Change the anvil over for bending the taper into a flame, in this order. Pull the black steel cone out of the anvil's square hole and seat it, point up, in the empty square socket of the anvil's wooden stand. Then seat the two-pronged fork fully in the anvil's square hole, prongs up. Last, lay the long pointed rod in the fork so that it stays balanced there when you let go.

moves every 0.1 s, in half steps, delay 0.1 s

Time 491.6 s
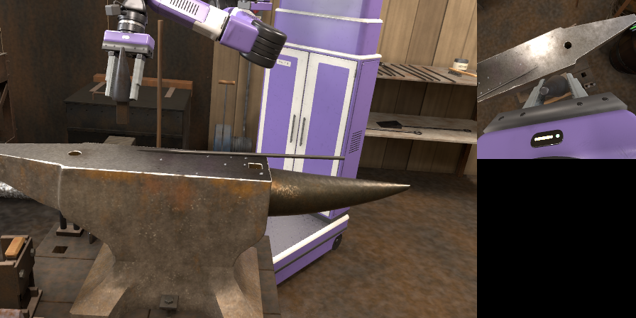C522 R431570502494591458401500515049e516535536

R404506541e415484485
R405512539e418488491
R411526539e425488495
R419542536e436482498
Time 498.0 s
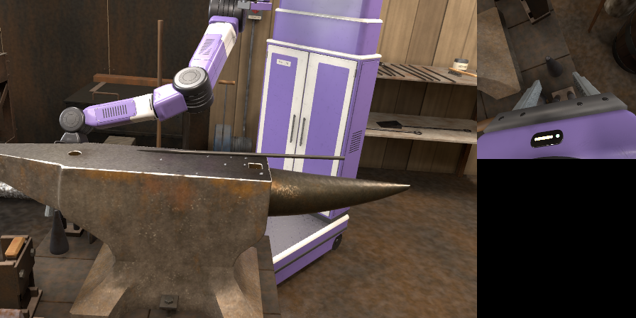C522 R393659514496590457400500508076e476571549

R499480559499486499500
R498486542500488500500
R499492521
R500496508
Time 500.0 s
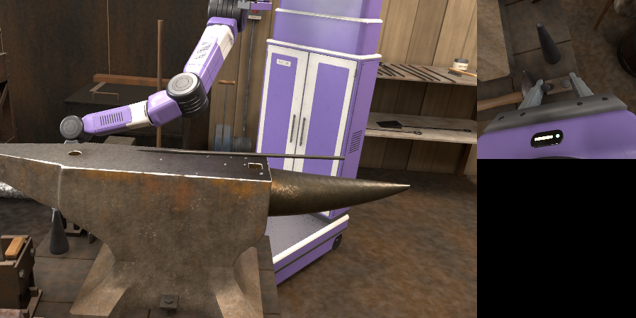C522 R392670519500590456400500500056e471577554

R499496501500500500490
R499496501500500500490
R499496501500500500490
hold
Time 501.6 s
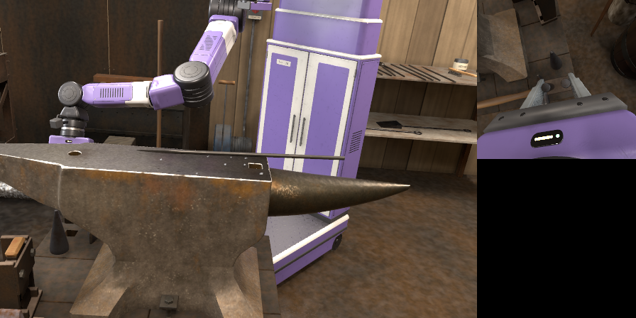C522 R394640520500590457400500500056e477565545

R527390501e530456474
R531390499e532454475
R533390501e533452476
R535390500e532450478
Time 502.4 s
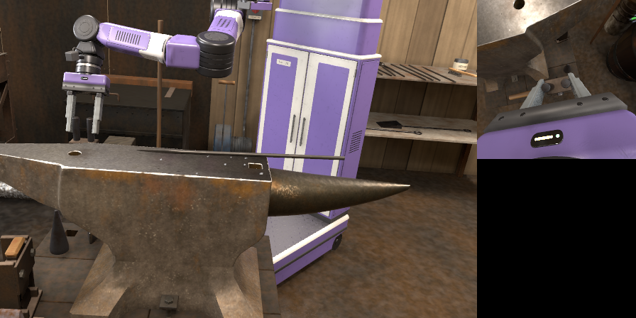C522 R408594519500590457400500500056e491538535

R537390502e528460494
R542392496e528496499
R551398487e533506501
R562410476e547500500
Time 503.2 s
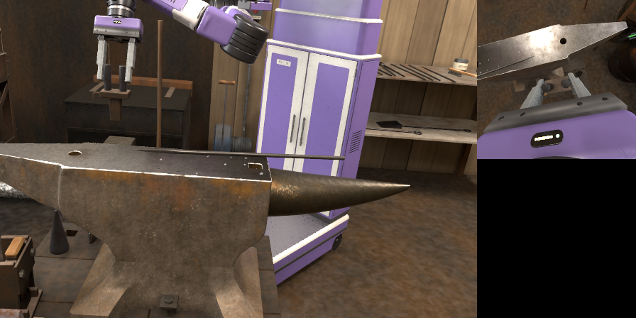C522 R435560509500590457400500500056e513533536

R589484444e581502519
R589490441e583504523
R588492442e573508525
R589492444e569502526
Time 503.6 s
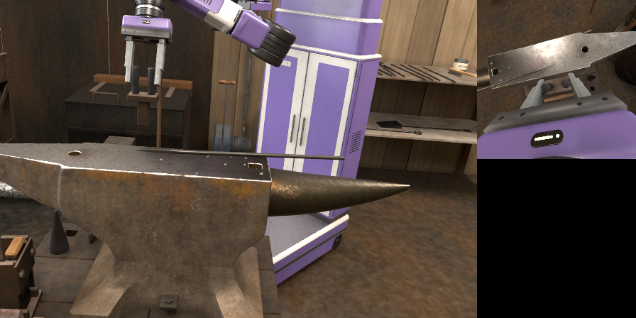C522 R455559496500590456400500500056e530534541

R589494447e569500529
R593492451
R595492455
R596492459e566488538
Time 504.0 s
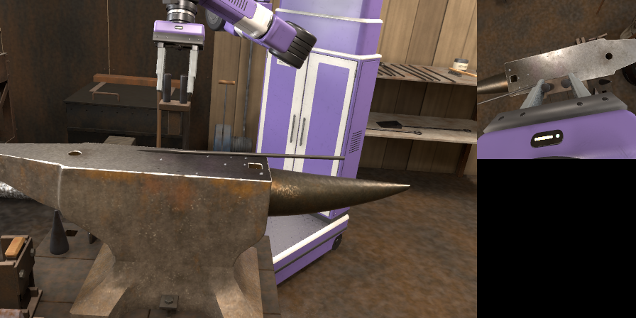C522 R476560484500590457400500500056e544535548

R597492462e565476539
R599492465e561472541
R600492468e553480540
R602492470e545492537
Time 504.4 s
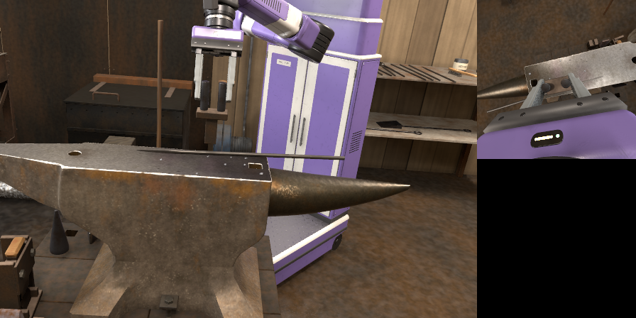C522 R498560476500590456400500500056e557531557

R598494472e539500534
R586504476e532506530
R566516485e523514525
R535520495e512514514
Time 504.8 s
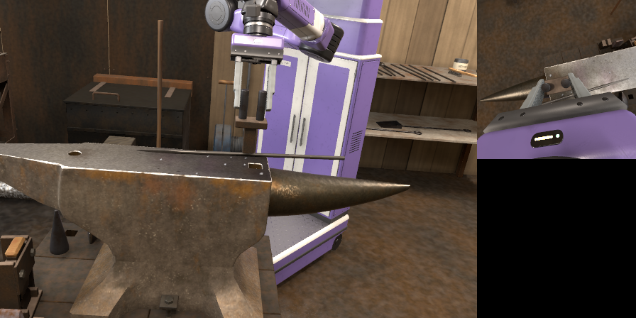C522 R517563470500590456400500500056e564533564

R511518500e506514508
R500508503e503510506
Re500500500
hold
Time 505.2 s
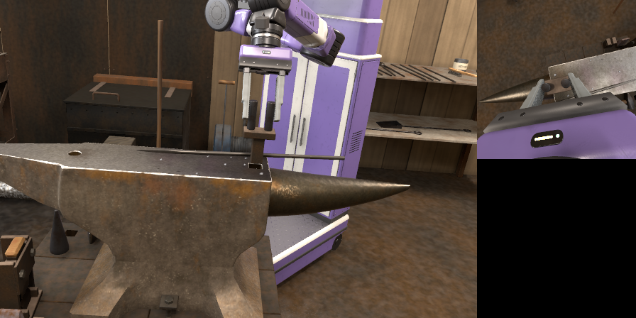C522 R519567470500590456400500500056e565535565

hold
hold
hold
hold
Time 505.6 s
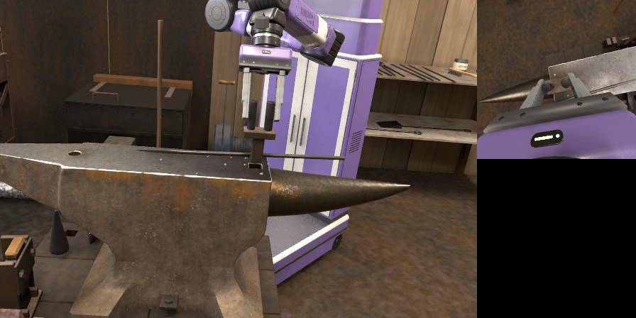C522 R519567470500590457400500500056e565535565

R497492503
hold
hold
hold
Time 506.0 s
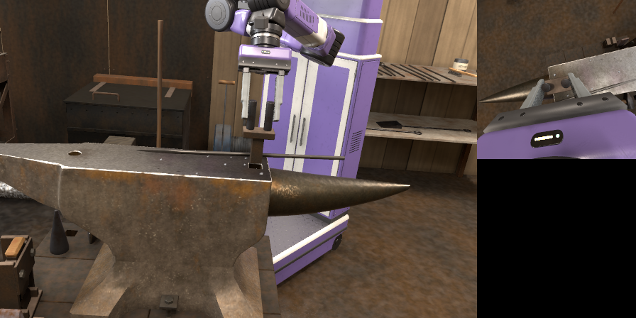C522 R518567470500590456400500500056e565535564

R500498503
R502506504
R502510504
R500510503
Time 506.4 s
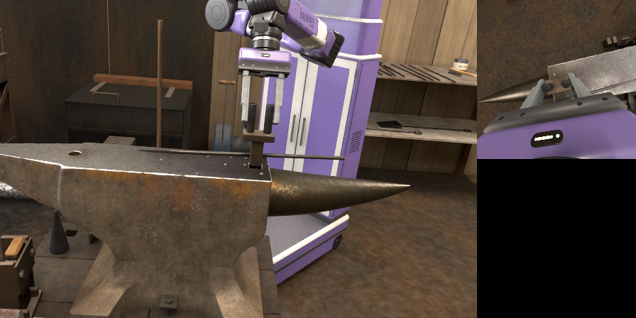C522 R518570470500590456400500500056e565537565

R500520503
R499532504
R499538504
R499536501
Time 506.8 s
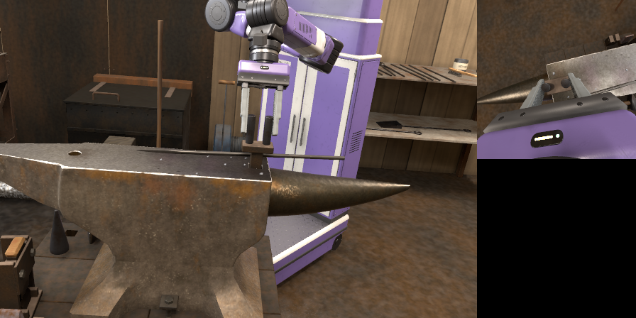C522 R518578470500590456400500500056e565542566

R499528504
R499518504
R499510504
R500506503e501500501
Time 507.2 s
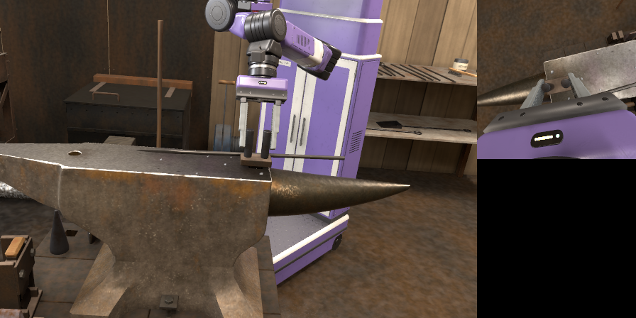C522 R518584470500590456400500500056e565546567

Re503498503
hold
hold
R499502501499500499511
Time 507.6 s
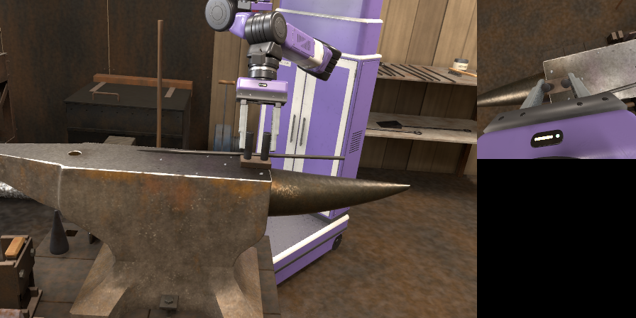C522 R518584470500590456400499500056e565546568

hold
R500502500501500499500
hold
hold
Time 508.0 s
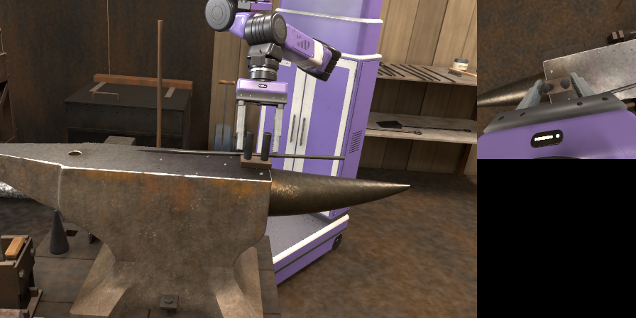C522 R518585470500590457400500500067e565546568

hold
R500494503
R500482503e501482501
R499468501e501466501
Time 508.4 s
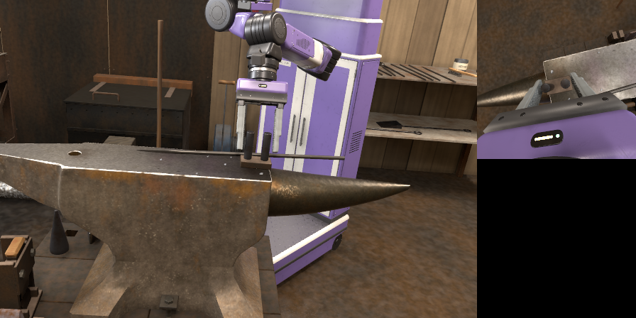C522 R519584470500590457400500500067e565545568

R499454501e500456500
R499446501e501454499
R499450501e501458499
R499458501e500464500
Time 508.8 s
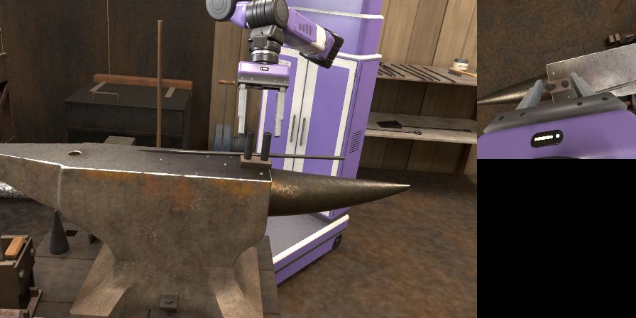C522 R518572470500590456400500500067e565535567

R500460503e500464500
R500464503e501466501
R499464501e500466500
R499462501e500466500
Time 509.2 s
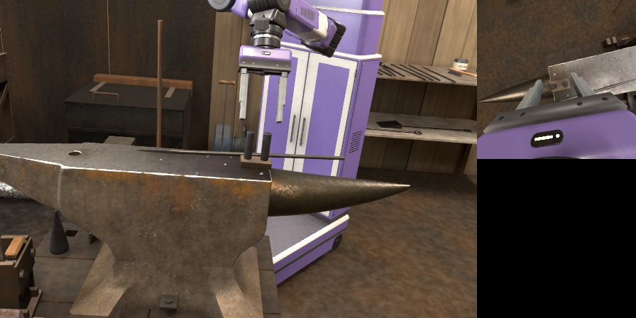C522 R518566470500590457400500500067e565527567

R499464501e500468500
R500466503e500470500
R500466503e499470501
R499474501e500470503
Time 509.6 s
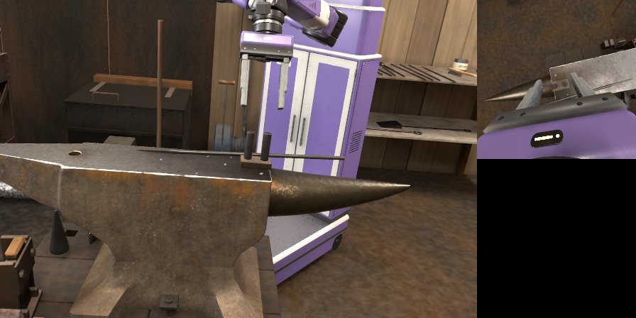C522 R519558470500590457400500500067e565520567

hold
hold
hold
hold
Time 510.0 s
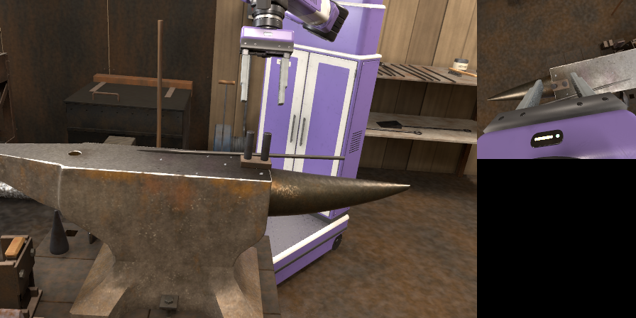C522 R518557470500590457400500500067e565518568

hold
R496500507499486499500
R492504512499472499500
R490506513499466499500
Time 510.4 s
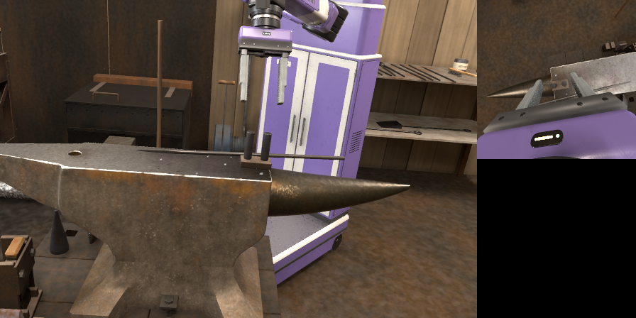C522 R518558471505590456401500489067e564519567

R492506512500466500500
R492506512500466500500
R490506513499466499500
R490508513499468499500
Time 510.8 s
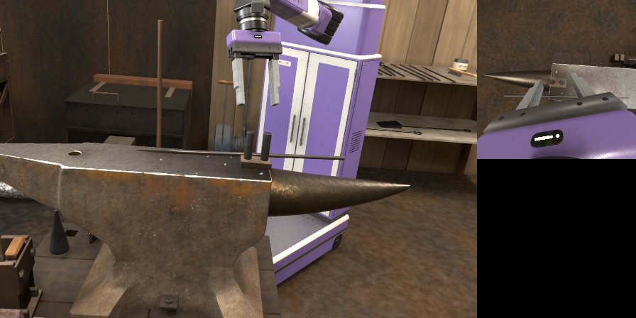C522 R516560473516590459407500463067e560520563

R492508514501468499500
R492506514501466499500
R490506513499466499500e478490479
R490506513499466499500e484474479
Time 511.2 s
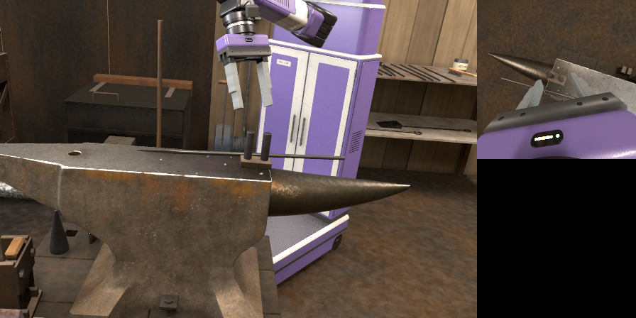C522 R514563476527589464419501441067e555521559

R491506516499468499500e487468479
R491506516500468500500e482472478
R489506514500466500500e478474477
R489506514500466500500e480472478
